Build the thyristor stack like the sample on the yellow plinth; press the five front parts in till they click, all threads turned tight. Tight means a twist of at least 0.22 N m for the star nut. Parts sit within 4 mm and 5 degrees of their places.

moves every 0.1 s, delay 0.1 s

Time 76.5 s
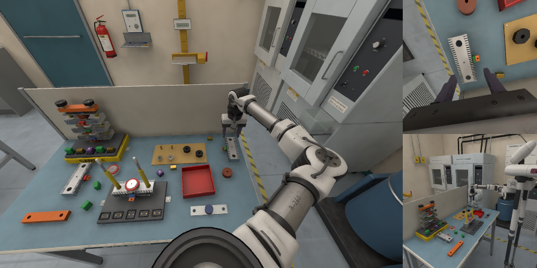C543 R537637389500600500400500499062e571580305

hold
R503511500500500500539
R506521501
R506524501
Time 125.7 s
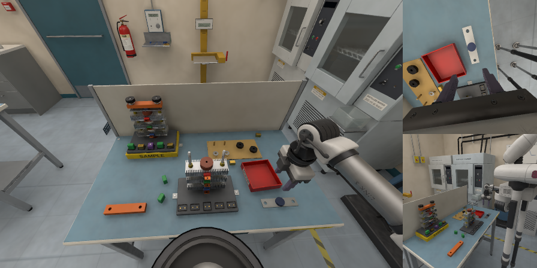C543 R572625318500600500503500400057e588575231

R524556496500498499500
R515554498
R507542499
R502527500e498517499
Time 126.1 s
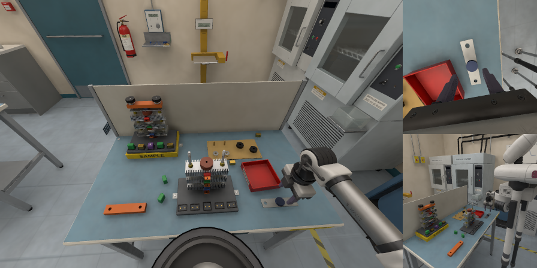C543 R581648316500600500506500400057e587586226

R500513500e499509500
Re500502500
R500500500
hold
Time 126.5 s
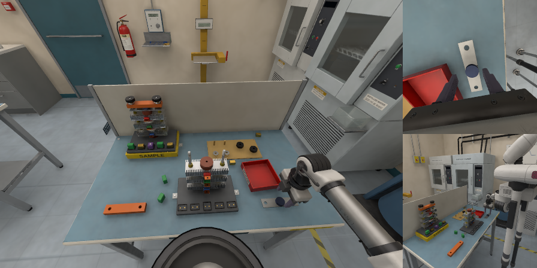C543 R581653316500600500506500400057e586590225

hold
R499505498
R498511496
R498516496
R499519498
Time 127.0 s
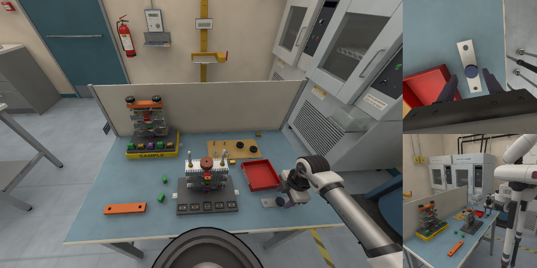C543 R581655315500600500506500400057e586591225

R500517500
R500512500
R500506500
hold
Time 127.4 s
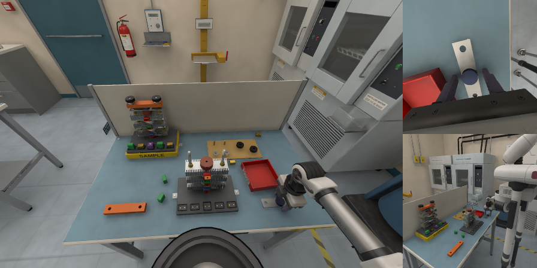C543 R581661315500600500506500400057e585594224

hold
hold
R500500500500500501466
hold
hold
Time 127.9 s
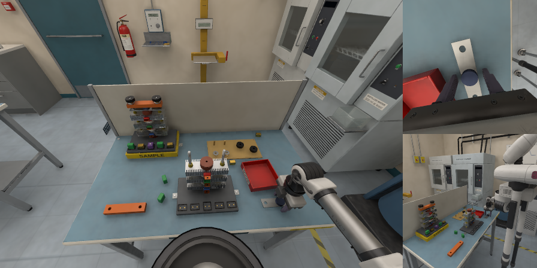C543 R581662315500600500506500400057e585594224

hold
hold
hold
hold
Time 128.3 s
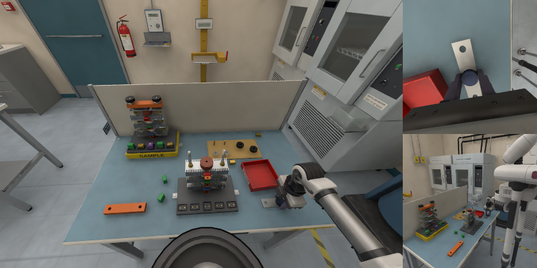C543 R581662315499600500506500400036e585594224

hold
R500494500
R500484500
R500469500
R499454500
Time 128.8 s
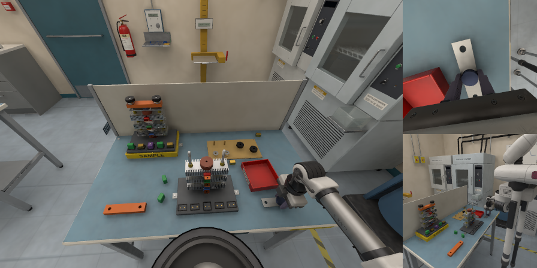C544 R581659315499600500506500400035e585593224

R496444501e502477502
R492440502e503474504
R485442503e504471508
R477445505
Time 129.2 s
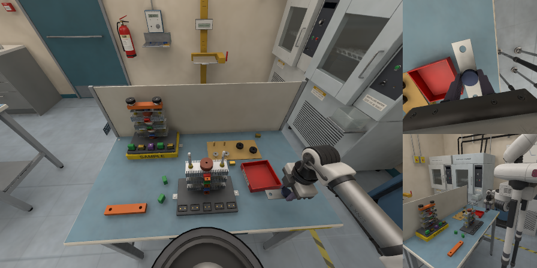C543 R579638315500600500505500400035e587584225

R470447507
R462454508
R455460510499499500500e499457523
R450466512e497454526
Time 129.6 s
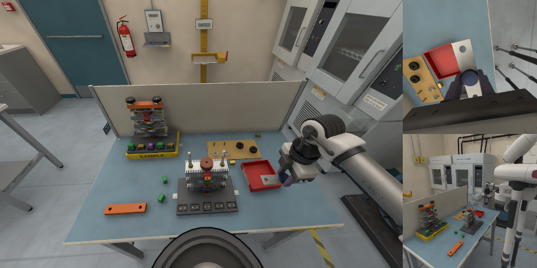C543 R567616318500600500506500400035e588571231

R448468512500500500500e497465530
R447470512
R447471512
R447471513e493478542
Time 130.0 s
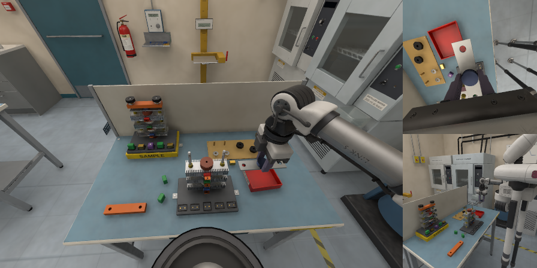C543 R546601323501600500506500400035e586555243

R447470513e491480545
R447471513e486476544
R448475512
R450483511500500501500e482482542
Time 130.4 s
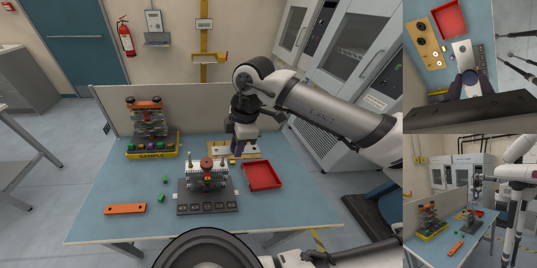C544 R523589328501600500506500400035e582544262

R459498509e487494537
R472518507
R485527504
R494524502
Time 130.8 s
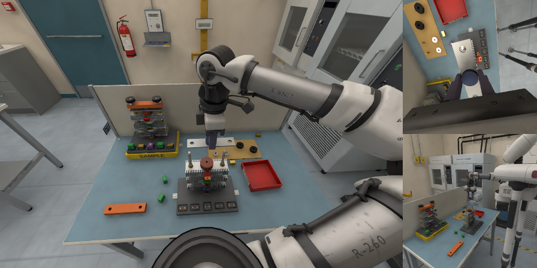C544 R506588333500600500506500400035e576539277

R499516500
hold
R500501500
hold
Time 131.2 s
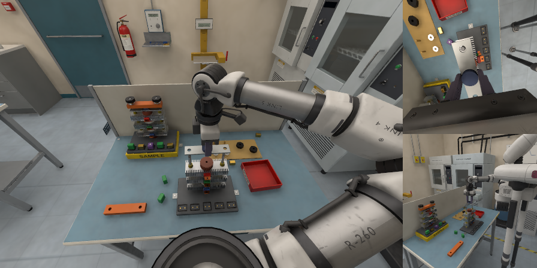C544 R504595333500600500506500400035e576541279

hold
hold
R500500501e501506504
R500502502499501500500e501511509
R500505502e502513509
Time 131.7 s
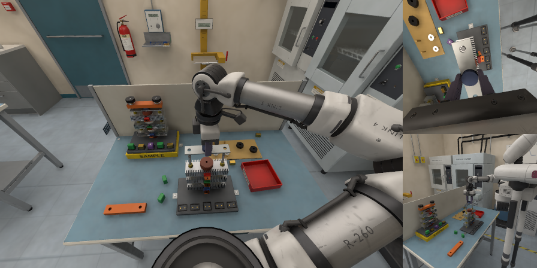C543 R504596333500600500506500400035e576542280

R500506500e503514507
R500506499
R500505500
hold
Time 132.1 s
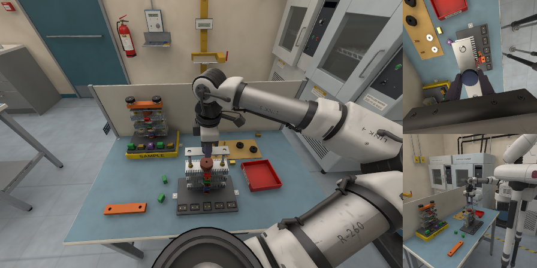C543 R504598334500600499505499400035e577548282

hold
hold
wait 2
R500510499
R500521499
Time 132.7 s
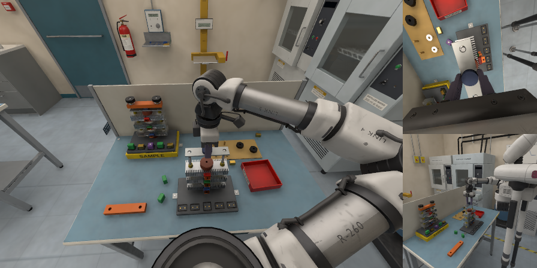C543 R504599334500600499505499400035e577548282

R500526500
R500525500
R500518499
R500510499
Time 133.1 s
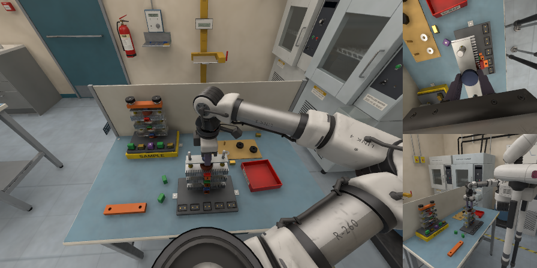C544 R504610333500600499505499400035e579551283

R500504500
R500503500
hold
hold
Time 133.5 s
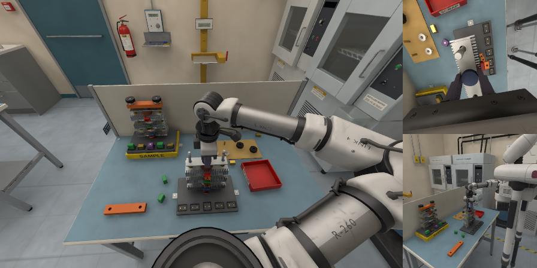C543 R504613334500600499505499400035e579553284

hold
hold
hold
R500500500500500500510
R500499500
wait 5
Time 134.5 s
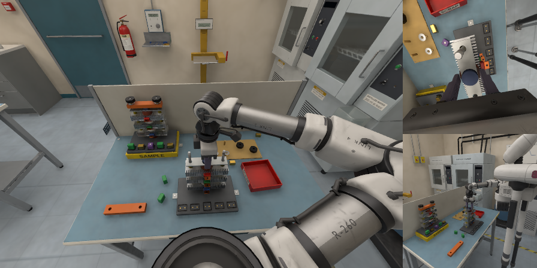C543 R504612334500600499505499400045e579553284

hold
R500489500500500500509
R499475499500499500500e498493499
R495461498500495499500e495487501
R490454497500489499500e490483506
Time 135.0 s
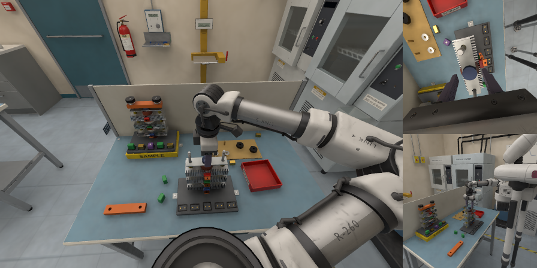C543 R503605333500600499506499400054e578551283

R482461495500480498500
R475476492499472498500
R469494490499466498500
R466508490499462498500
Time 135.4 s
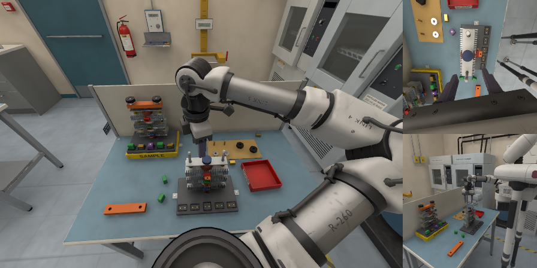C543 R495591331503600499538498408054e574545289

R465516489499461497500e480513539
R465519489498461497500
R465520489497460498500
R465520489497460498500
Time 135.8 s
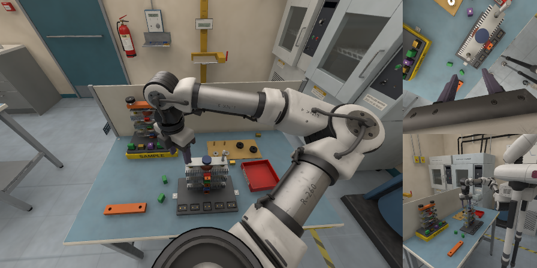C543 R480598326507600500583494444054e565549304

R465519489498461498500
R465519489497461498500
R465519489496461498500e462516532
R465519489496461498500e460517530
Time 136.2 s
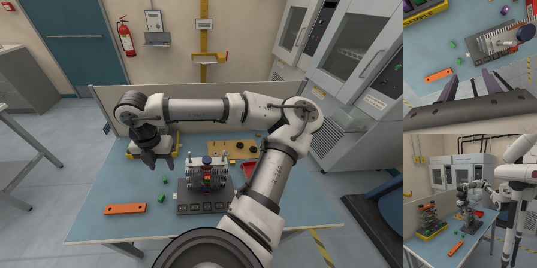C543 R465607322511599500599489500054e551554319

R465519489496461497500e458507525
R465519489496461497500e458496519
R465518489495461498500e458501517
R465518490495461498500
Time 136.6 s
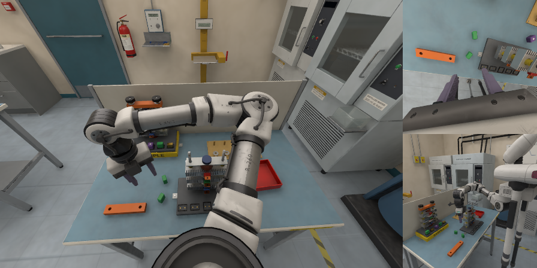C543 R450615317515599501582487555054e533557330

R465519490494461498500
R465519490494462498500
R465518489494462497500
R466519489494463497500
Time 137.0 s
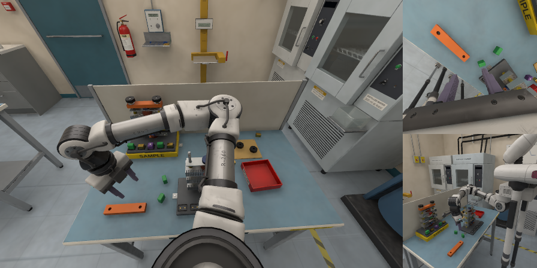C543 R434623312518598501538492592054e513562337

R471521492495468498500
R478524494495475499500
R487523496497485500500
R494521498499494500500
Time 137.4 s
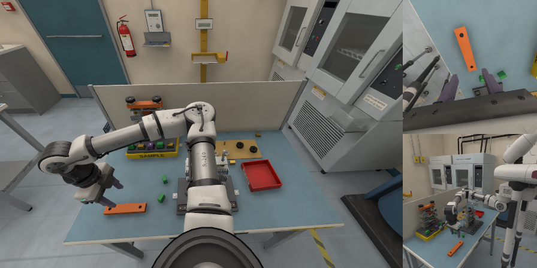C543 R423633309521598501496500600054e497569339

R499512500
R500504500
hold
hold
hold
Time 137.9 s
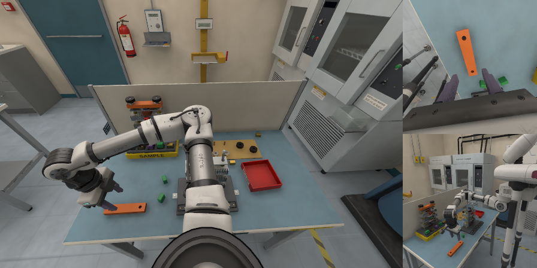C543 R422637308521598502494500600054e495572339

Re501495500
Re500479498
Re497465495
R500500500e496462493
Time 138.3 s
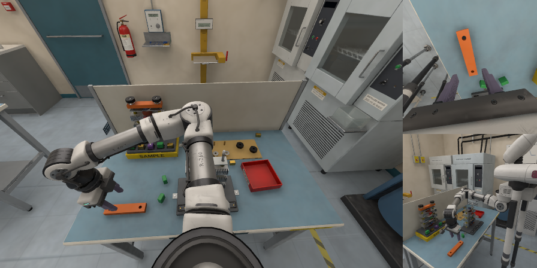C543 R422637309521598502494500600054e495568339

Re495462491
Re493462489
Re493464488
R500500500e493467487
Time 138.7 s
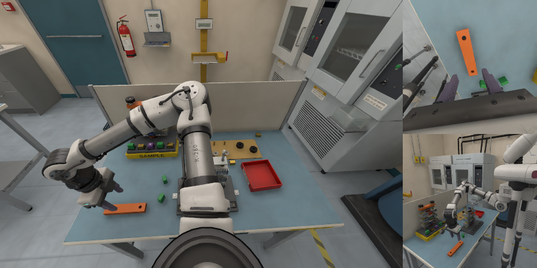C543 R422637309521598502494500600054e492552335

Re495478491
hold
hold
hold
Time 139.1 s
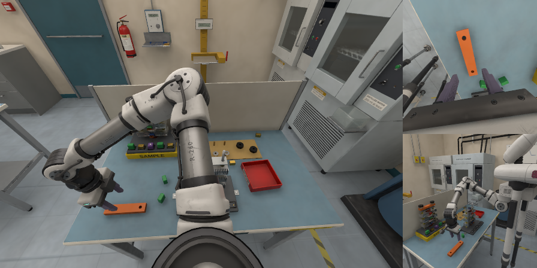C543 R422637309521598502494500600054e490543331

hold
R500509500e502513506
R499519501e500525510
R499528502e498527510
R498533502e493523507
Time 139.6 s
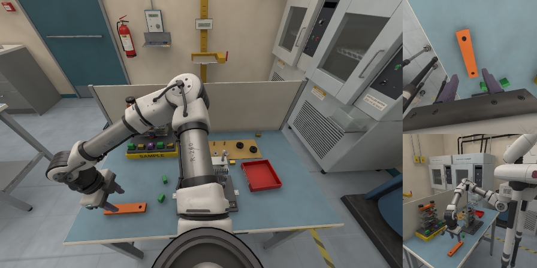C543 R422641309521598501494500600054e490548334

R499536501500500500500e490521505
R499535500
R499527500500500501500
R499518500
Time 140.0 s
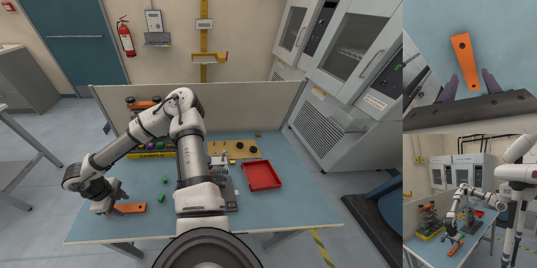C543 R422656309521598501494500600054e486558336

R500509501
hold
hold
hold
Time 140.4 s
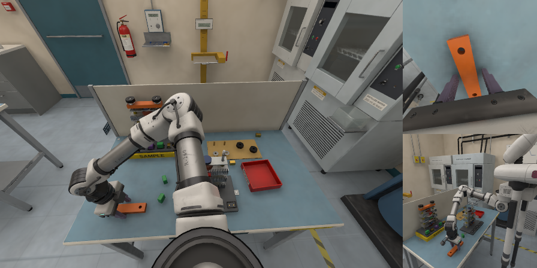C543 R422661309520598501494500600054e486561337

R500500499500500500467
hold
R500500500
hold
hold
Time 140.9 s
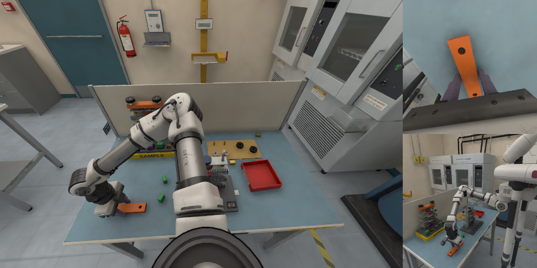C543 R422661309520598501493500600035e485561337

hold
R500494500
R500483500
R500466500
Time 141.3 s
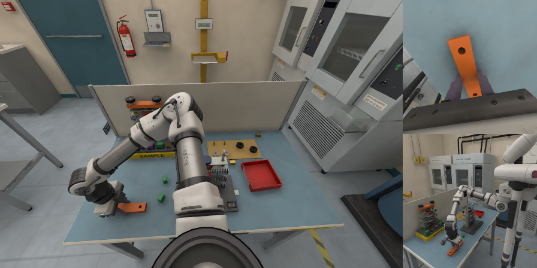C544 R422660309520598501494500600034e486560336

R500448499
R500438499e517480496
R500435499e518493499
R504436501e521496500
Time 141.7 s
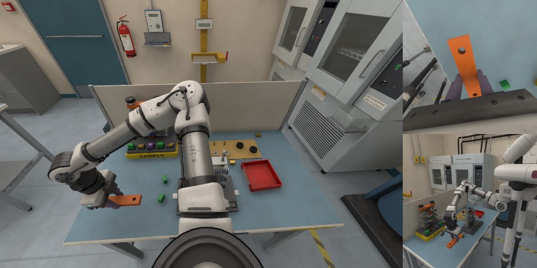C543 R422638309520598501494500600034e491552335

R509436503e521492498
R518439505e526493498
R528445508e534489495
R540454512500500499500
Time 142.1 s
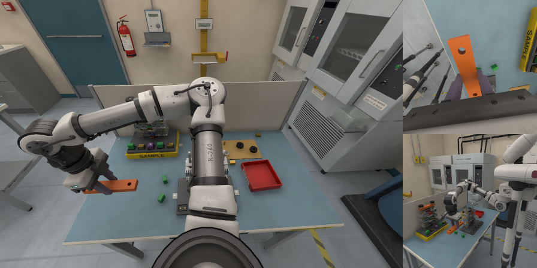C543 R428612311520598501494500600034e501549334

R548463515
R554471516
R558478518e561494478
R559482519e561497474
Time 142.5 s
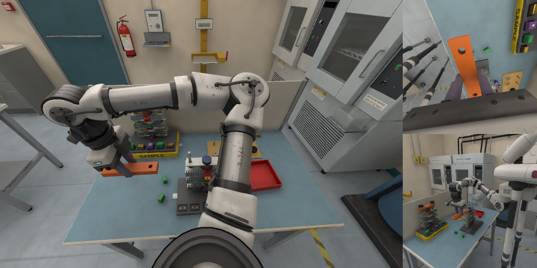C544 R448597317520598501493500600034e523545329

R559483519e558502472
R559483518500500499500e555507470
R560484519e552497460
R559484519e548495456
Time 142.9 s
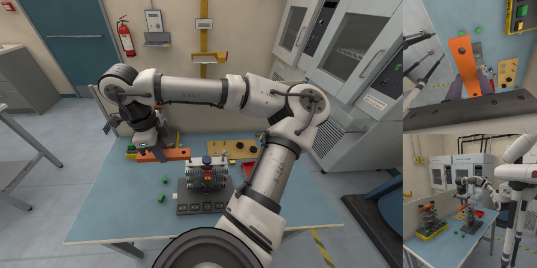C544 R474590325520598501493500600034e548546317

R558484519501501499500e542495455
R552492517e533496459
R541506514e525504470
R526516509e517511484
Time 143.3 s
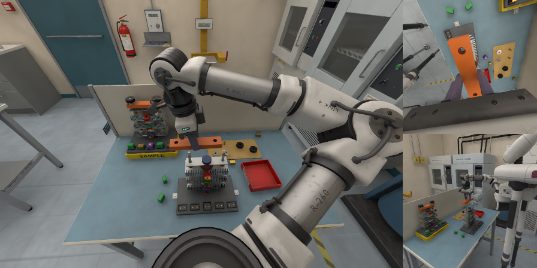C543 R497586332520598501494500600034e566544299

R512520504e510512494
R504515502e504508500
R500506500e501503501
hold
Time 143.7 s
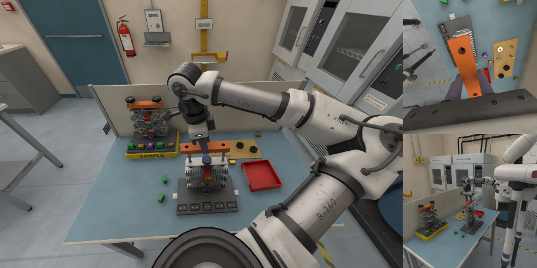C544 R502594334521598501494500600034e571549295

hold
R500498500
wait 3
R503498499500500501500e502496494
R506499498e504494489
